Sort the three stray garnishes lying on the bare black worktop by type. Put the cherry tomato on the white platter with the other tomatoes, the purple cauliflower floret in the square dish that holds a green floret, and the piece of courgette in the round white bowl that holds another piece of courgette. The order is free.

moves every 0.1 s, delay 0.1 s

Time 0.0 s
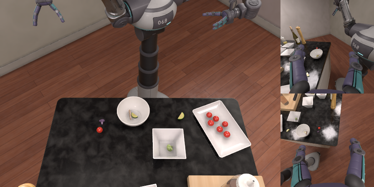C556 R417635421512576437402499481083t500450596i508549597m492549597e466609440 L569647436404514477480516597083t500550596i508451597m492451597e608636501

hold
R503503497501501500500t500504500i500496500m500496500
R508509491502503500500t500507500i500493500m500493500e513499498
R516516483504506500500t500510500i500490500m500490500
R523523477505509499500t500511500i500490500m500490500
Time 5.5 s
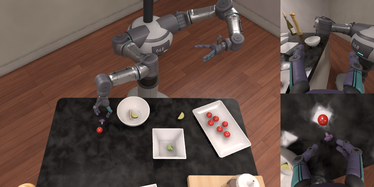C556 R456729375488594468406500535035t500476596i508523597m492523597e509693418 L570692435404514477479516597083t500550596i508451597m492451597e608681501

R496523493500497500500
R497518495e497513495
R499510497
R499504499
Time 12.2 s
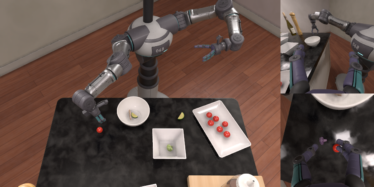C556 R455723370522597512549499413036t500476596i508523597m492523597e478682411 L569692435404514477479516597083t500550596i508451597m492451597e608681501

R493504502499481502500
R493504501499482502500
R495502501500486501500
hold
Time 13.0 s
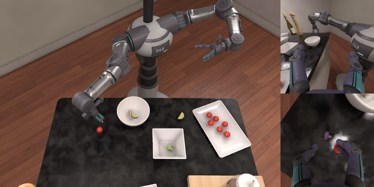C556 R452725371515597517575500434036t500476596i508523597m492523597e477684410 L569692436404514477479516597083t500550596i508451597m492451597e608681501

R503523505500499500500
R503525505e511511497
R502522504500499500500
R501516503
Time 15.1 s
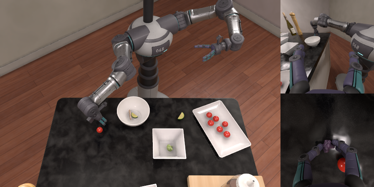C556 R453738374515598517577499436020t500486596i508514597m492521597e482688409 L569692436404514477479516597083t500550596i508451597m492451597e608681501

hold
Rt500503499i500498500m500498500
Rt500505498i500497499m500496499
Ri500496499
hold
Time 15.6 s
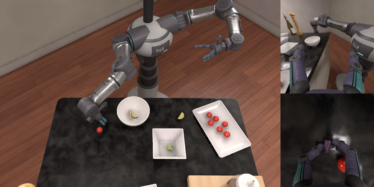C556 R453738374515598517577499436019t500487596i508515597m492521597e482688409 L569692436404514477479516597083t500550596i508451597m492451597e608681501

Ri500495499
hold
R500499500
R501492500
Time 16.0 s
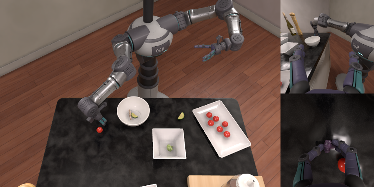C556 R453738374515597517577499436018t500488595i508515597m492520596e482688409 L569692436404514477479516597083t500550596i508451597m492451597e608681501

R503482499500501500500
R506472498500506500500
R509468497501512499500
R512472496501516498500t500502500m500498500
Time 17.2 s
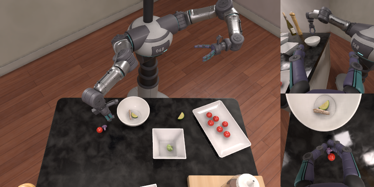C556 R467719369527596509536498407002t500495596i508505597m492512597e485680413 L569692436404514477479516597083t500550596i508451597m492451597e608681501

Rm500494500
R499500500t500497499i500502499m500497500
R495503498497499502500t500493499i500506499m500501500
R490505497495498504500t500490499i500509499m500506499
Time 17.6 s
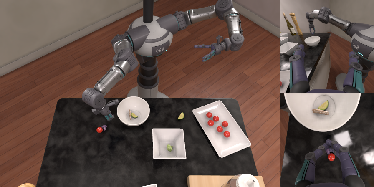C556 R467719369527596508535498406000t500497597i508503598m492506597e485680413 L569692436404514477479516597083t500550596i508451597m492451597e608681501

R489506496494497505500t500488500i500512500m500510500
R489506496494497505500t500488500i500512500m500512500
R489506496494498505500t500488500i500513500m500512500
R489506496494498504500t500490500i500511500m500511500
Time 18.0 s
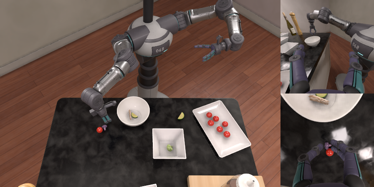C556 R463722367520598501539493408018t500485596i508514597m492514597e485680413 L569692436404514477479516597083t500550596i508451597m492451597e608681501

R489506496493497504500m500507500
R489507496493497504500
R490507495494498505500
R491509495494498505500
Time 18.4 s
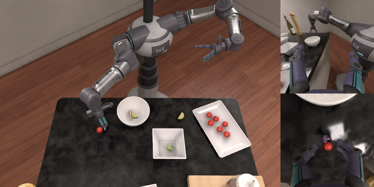C556 R458724365514599492543487411037t500475596i508524597m492524597e485680413 L569692436404514477479516597083t500550596i508451597m492451597e608681501

R492510496494497505500
R494510496494497505500
R495511496494498504500
R496513497494498504500e507506499
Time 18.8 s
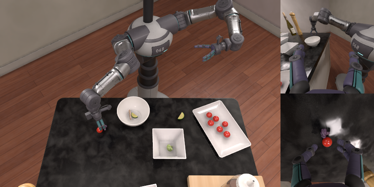C556 R454729363507598484547483414038t500475596i508525597m492524597e487681412 L569692436404514477479516597083t500550596i508451597m492451597e608681501

R497513497496498503500e506508498
R499512497498499502500
R499513497
R500512498
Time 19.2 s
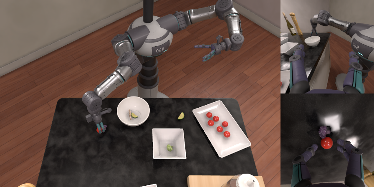C556 R453734361503598478550480416038t500475596i508525597m492524597e489684411 L569692435404514477479516597083t500550596i508451597m492451597e608681501

hold
R500501500
R500500500
hold
Rt500502500i500498500m500498500
Rt500505500i500495500m500495500
hold
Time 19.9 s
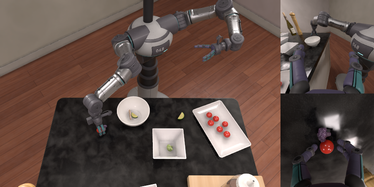C556 R453737361503598478550480416038t500475596i508524597m492524597e488685411 L569692436404514477479516597083t500550596i508451597m492451597e608681501

Rt500505500i500495500m500495500
Rt500505500i500495500m500495500
Rt500505500i500495500m500495500
Rt500505500i500495500m500495500
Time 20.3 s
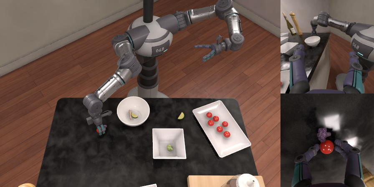C556 R453737361503598478550480416027t500481596i508519597m492519597e488685411 L569692436404514477479516597083t500550596i508451597m492451597e608681501

Rt500505500i500495500m500495500
Rt500501500i500499500m500499500
Rt500505498i500496498m500496498
R500498500t500508497i500494498m500494498
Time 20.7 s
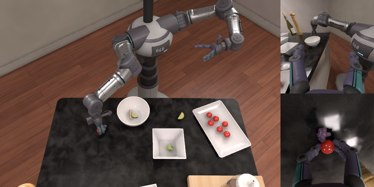C556 R453737361503598478550480416021t500483597i508516597m492516597e488685411 L569692436404514477479516597083t500550596i508451597m492451597e608681501

R502490500
R504480501m500494499
R508468502500502499500
R515461503500504498500m500493498
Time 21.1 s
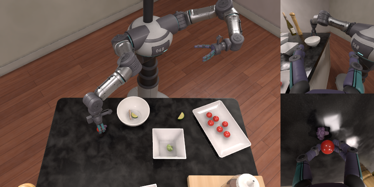C556 R454733361503598478550480416020t500484596i508515597m492516597e489683412 L569692435404514477479516597083t500550596i508451597m492451597e608681501

R527462506501508496500e515486512
R538469508502511494500e522490514
R546479509503512493500e526494515
R551488510503512493500e528497517
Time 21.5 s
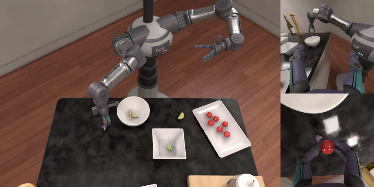C556 R465718363506598479540478411020t500484596i508515597m492515597e495677417 L569692436404514477479516597083t500550596i508451597m492451597e608681501

R552495510503513493500e529500518
R553498510503513492500e528502518
R553500510503513492500e526503518
R552500510503513493500e524505519
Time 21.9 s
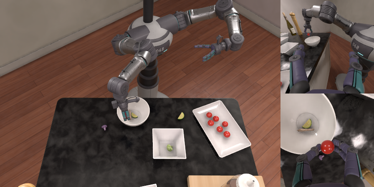C556 R487715367513597481520479404020t500484596i508515597m492515597e507677424 L569692436404514477479516597083t500550596i508451597m492451597e608681501

R551500510502512493500e520504519
R550500510502512493500e510491520
R551500510503513493500e500480520
R552499510503513492500e496480517
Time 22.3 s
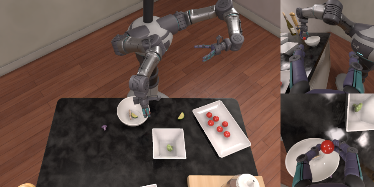C556 R510715371520596482500482402020t500484596i508515597m492515597e515677432 L570692435404514477479516597083t500550596i508451597m492451597e608681501

R553499510502513492500e498486513
R553500511502513493500e500492509
R553500511503513493500e501498505
R553501510503513492500e503503501
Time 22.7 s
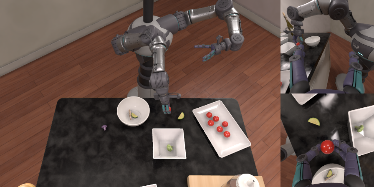C556 R532715375526595481479486403019t500484596i508515597m492515597e514670438 L569692436404514477479516597083t500550596i508451597m492451597e608681501

R552504510503513492500e504507498
R551507511503513493500e506511495
R548512510503513493500e508515493
R543517508502512493500e508517492
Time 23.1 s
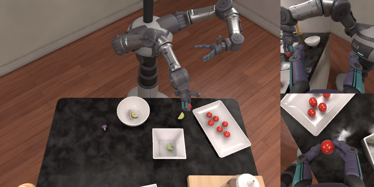C556 R555717379533592479460493408019t500484596i508515597m492515597e516673437 L569692436404514477479516597083t500550596i508451597m492451597e608681501

R532517506502509494500e507516493
R520514504502506496500e505512495
R509508502501503498500e502506497
hold
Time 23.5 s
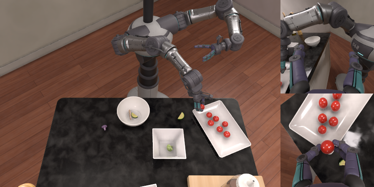C556 R570723381537590477448499415019t500484596i508515597m492515597e519680434 L569692436404514477479516597083t500550596i508451597m492451597e608681501

hold
hold
hold
R503507499500500501500
R507515498501500502500
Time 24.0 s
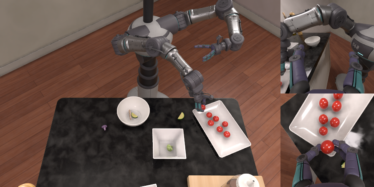C556 R570724381538590477447500415019t500484596i508515597m492515597e519680434 L569692436404514477479516597083t500550596i508451597m492451597e608681501

R507520497502500503500e501521487
R505521498e500518488
R502518498e500512493
R501513500e501506497
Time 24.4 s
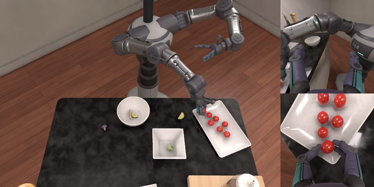C556 R573732380535591478447500415019t500484596i508515597m492515597e520688430 L569692435404514477479516597083t500550596i508451597m492451597e608681501

R500506500e500502498
hold
hold
hold
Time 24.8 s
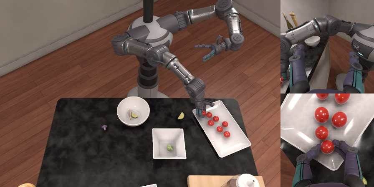C556 R573735380535591478447500415019t500484596i508515597m492515597e520689429 L569692436404514477479516597083t500550596i508451597m492451597e608681501

Rt500504499i500497499m500497499
Rt500501500i500499500m500499500
Rt500499500i500501500m500501500
Ri500501500
Rt500499500i500501500m500501500
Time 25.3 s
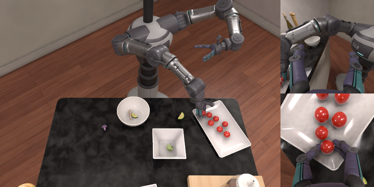C556 R573735380535591478447500415022t500483596i508516597m492516597e520689429 L569692436404514477479516597083t500550596i508451597m492451597e608681501

Rt500499500i500502500m500501500
Rt500496500i500504500m500504500
hold
hold
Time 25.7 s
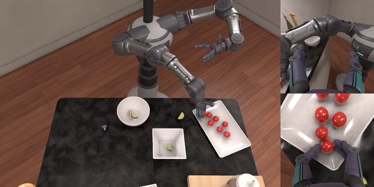C556 R573735380535591478447500415027t500481596i508519597m492519597e520689429 L569692436404514477479516597083t500550596i508451597m492451597e608681501

hold
R498496500
R496488501
R493483501500504501500e495485502
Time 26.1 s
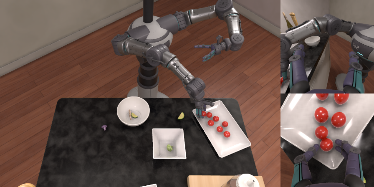C556 R573734380535591478447500415031t500479596i508521597m492521597e520689429 L569692435404514477479516597083t500550596i508451597m492451597e608681501

R491484501500510501500e495483503
R492488501501515500500e496486505
R493491501501517500500e499490506
R493492501501518501500e500492506
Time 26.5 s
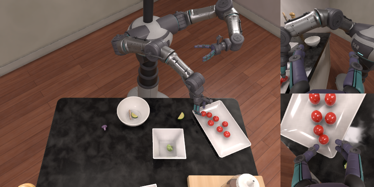C556 R569728380530592474434500425031t500479596i508521597m492521597e518682431 L569692436404514477479516597083t500550596i508451597m492451597e608681501

R493493501501518501500e500493506
R493494501501518501500e499495505
R492494501500518501500e500495505
R492494501500518501500e500496505
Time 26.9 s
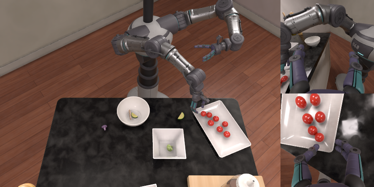C556 R566725380521592468417500445031t500479596i508521597m492521597e518680433 L569692436404514477479516597083t500550596i508451597m492451597e608681501

R491495501501518500500e500496504
R491496501501518500500e499497502
R491497501501518501500e499498501
R491497501501518501500e500499501
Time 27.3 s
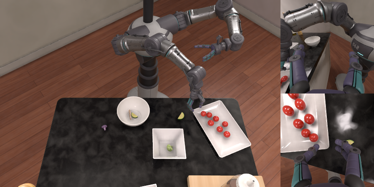C556 R562724381511593465405500469031t500479596i508521597m492521597e518678435 L569692436404514477479516597083t500550596i508451597m492451597e608681501

R491498501501518501500e500499501
R491499501500518501500e499499500
R490500501500518500500e500499499
R490500501501518500500e499501498
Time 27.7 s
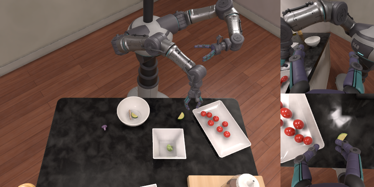C556 R558723381501593464400499495031t500479596i508521597m492521597e518677435 L569692436404514477479516597083t500550596i508451597m492451597e608681501

R490500500501518501500e499503496
R491501500501518501500e500504497
R491502501501518501500e501504498
R491503501501518501500
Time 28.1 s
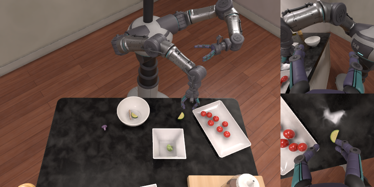C556 R554723381490594466402498522031t500479596i508521597m492521597e517678434 L569692435404514477479516597083t500550596i508451597m492451597e608681501

R492504501500517501500
R494503501500513500500
hold
R499501500500502500500
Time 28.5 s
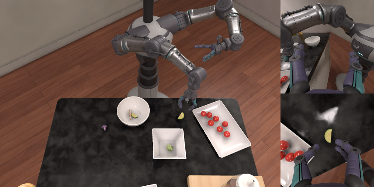C556 R551725382483594470410497543031t500479596i508521597m492521597e518680433 L569692436404514477479516597083t500550596i508451597m492451597e608681501

hold
hold
R498508497501502500500t500498500i500502500m500502500
R497517495501504500500
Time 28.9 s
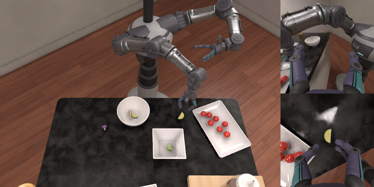C556 R551725382482594470410497544031t500478596i508521597m492521597e518680433 L569692436404514477479516597083t500550596i508451597m492451597e608681501

R496524493500505500500
R495525493500505499500
R496521494
R497515495500501500500
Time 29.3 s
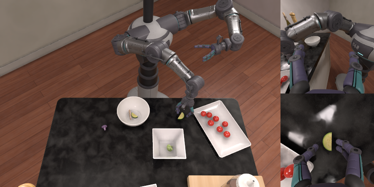C556 R549735379481594472413497550034t500477596i508522597m492522597e519685430 L569692436404514477479516597083t500550596i508451597m492451597e608681501

R498507498
hold
hold
Rm500501500
Rt500502500i500498500m500498500
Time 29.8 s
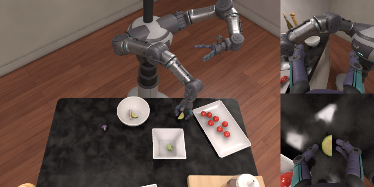C556 R549738378481594472413497550034t500477596i508522597m492522597e519687429 L569692436404514477479516597083t500550596i508451597m492451597e608681501

Rt500505500i500495500m500495500
Rt500505500
Rt500505500i500495500m500495500
Rt500505500i500495500m500495500
Rt500505500i500495500m500495500
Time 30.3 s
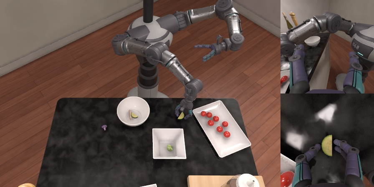C556 R549738378481594472413497550025t500482596i508517597m492519597e519686429 L569692436404514477479516597083t500550596i508451597m492451597e608681501

Rt500505500i500495500m500495500
Rt500506500i500495500m500494500
R500501499t500500499i500499500m500494500
hold
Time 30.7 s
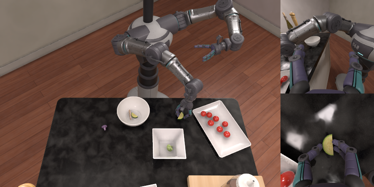C556 R549738378481594472413497550018t500486597i508515598m492516597e519686429 L569692436404514477479516597083t500550596i508451597m492451597e608681501

Rt500499499m500494499
Rm500494499
Rm500494499
hold
